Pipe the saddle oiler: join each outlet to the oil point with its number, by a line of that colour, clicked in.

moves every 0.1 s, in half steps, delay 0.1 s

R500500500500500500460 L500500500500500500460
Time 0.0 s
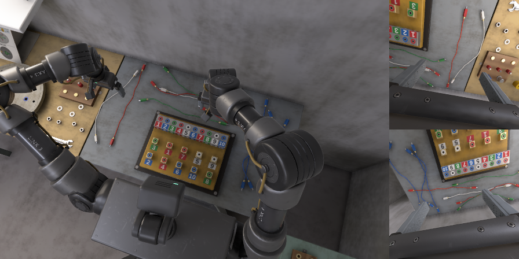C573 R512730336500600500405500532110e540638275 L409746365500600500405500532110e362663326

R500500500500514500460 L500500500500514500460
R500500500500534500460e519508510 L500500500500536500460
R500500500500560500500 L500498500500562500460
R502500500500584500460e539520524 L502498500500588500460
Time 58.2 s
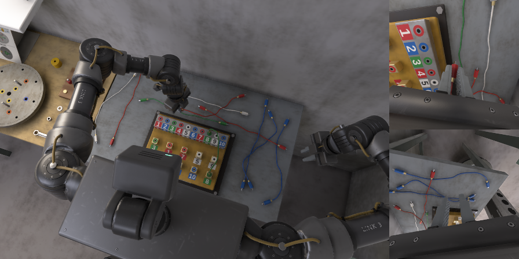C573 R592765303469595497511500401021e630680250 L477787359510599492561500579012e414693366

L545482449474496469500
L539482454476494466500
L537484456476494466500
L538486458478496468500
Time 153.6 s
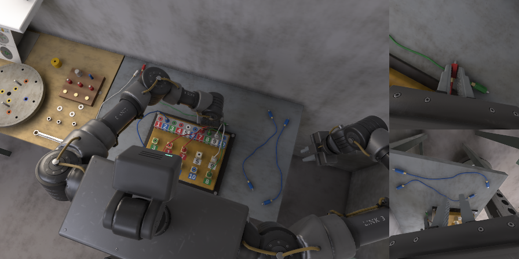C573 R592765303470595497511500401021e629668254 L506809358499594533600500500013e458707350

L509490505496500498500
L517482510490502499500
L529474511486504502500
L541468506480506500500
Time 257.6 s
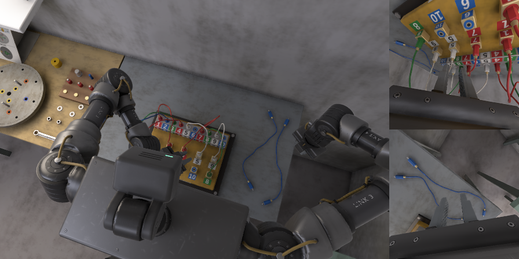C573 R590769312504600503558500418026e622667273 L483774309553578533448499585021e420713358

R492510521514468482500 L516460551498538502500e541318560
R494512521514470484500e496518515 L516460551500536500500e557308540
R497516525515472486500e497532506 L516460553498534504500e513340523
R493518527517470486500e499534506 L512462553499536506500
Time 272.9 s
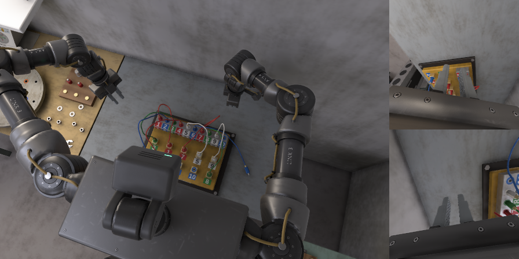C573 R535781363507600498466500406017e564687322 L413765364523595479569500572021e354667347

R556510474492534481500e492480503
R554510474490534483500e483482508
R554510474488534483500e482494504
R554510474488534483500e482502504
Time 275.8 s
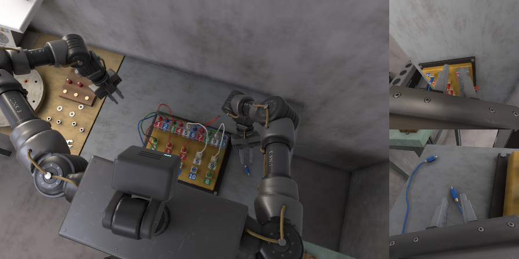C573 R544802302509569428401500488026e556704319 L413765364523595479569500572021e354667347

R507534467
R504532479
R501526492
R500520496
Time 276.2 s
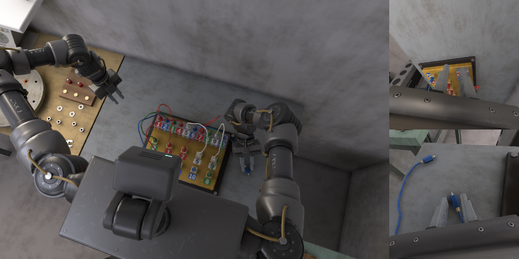C573 R545808297509569428401500488026e557710316 L413765364522595479569500572021e354667347

hold
R502504500
hold
hold
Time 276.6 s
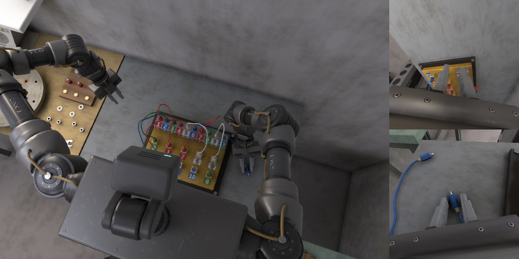C573 R545809297509568428401500488026e557710316 L413765364523595479569500572021e354667347

R502504500500498500474
hold
hold
hold
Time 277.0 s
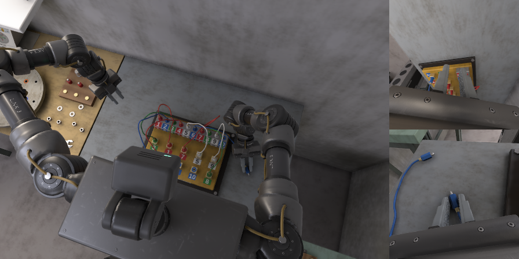C573 R545809297509568427401500487014e556711316 L413765364523595479569500572021e354667347

hold
hold
R500496498
R500484500
R502464502502500502500
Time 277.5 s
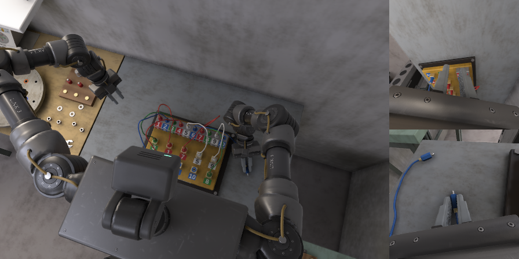C573 R545807297510569428401500487013e557709317 L413765364523595479569500572021e354667347

R503448508506500501500e541446510
R502436518514496502500e549428511
R501426530523494504500
R502422540529492505500
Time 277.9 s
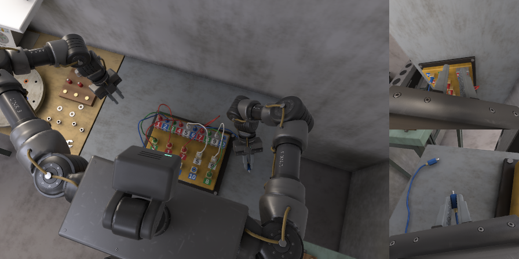C573 R546796300510575435401500484013e568696318 L413765364523595479569500572021e354667347

R503422548535490506500
R504420552537490508500
R504422552537490508500e551412486
R506422552537488510500e548410481
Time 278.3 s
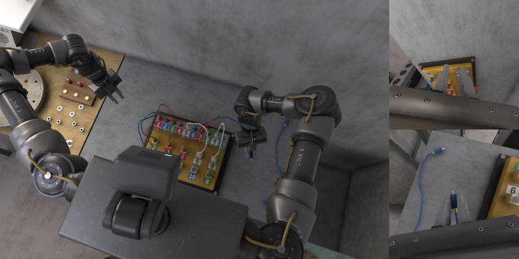C573 R546778312510591461403500476013e579677317 L413765364523595479569500572021e354667347

R504420552537488510500
R503420550537490510500
R499422550536490512500
R487428548536488512500
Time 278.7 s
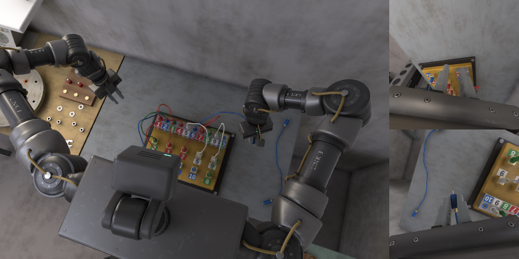C573 R547761323504599487405500469013e589661311 L413765364523595479569500572021e354667347

R469432548536486512500
R444440544534484512500
R424444540532482515500e484464502
R410448538532480515500
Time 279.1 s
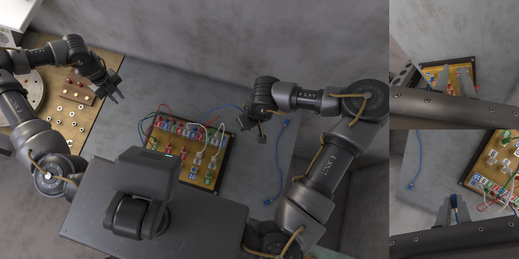C573 R536750330496600508409500459013e590653308 L413765364522595479569500572021e354667347

R406450538530480515500
R403454537530478517500
R405458530530480519500
R409474516530482521500e481512514
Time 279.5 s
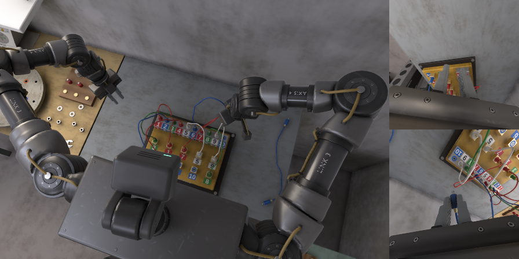C573 R517740338482595528416500446013e584650311 L413765364523595479569500572021e354667347

R412494502531484523500e482534518
R416518483531486523500e484562522
R418534469531486525500e486590524
R419544460531488525500e492624517
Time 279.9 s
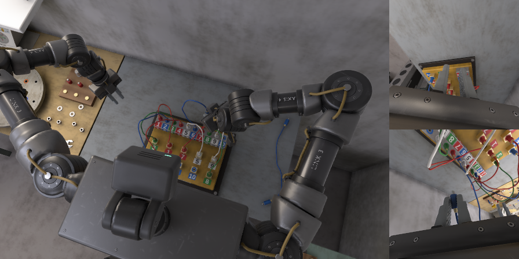C573 R497744334462580546423500436013e580661316 L413765364523595479569500572021e354667347

R423546458529488525500e506656499 Le498504500
R431550453524490521500e515686474
R440556446518494518500e524706445
R457562436e518694426
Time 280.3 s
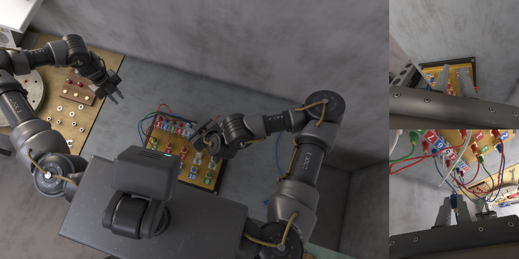C573 R484753326450567554427500432013e582695312 L413765364523595479569500572021e354668347

R470568431e514686404
R481564434500500498500e506662391
R485558439498502496500e503642383
R488552445495502494500e494644354
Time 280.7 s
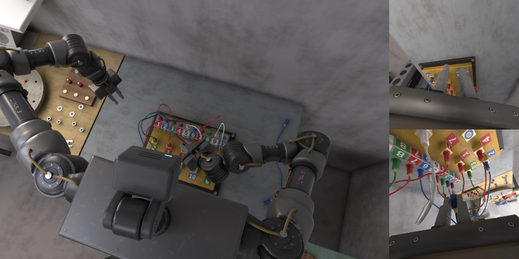C573 R479767311451568554426500433013e583728292 L413765364523595479569500572021e354668347

R491546453495502494500e481648321
R492540459496502496500e458634301
R492538463498502496500e434614298
R493542469498502496500e419586310
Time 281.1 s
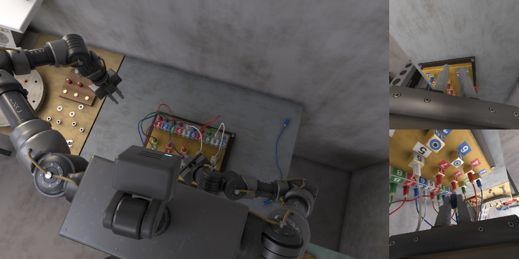C573 R477775303453571552426499433013e575755255 L413765364523595479569500572021e354668347

R492548479500502496500e426552359
R487552491500502496500e449526421
R483546508e476510480
R484536516e491502513
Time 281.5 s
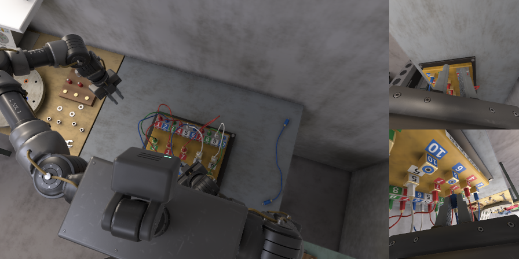C573 R474785300455573551425500434013e565762237 L413765364523595479569500572021e354668347

R486524516
R491512509
R494504503
hold
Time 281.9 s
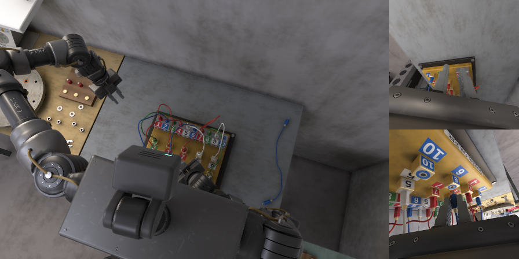C573 R472789302455573551425500434013e564762239 L413765364523595479569500572021e354668347

hold
hold
R502506500
R502510500
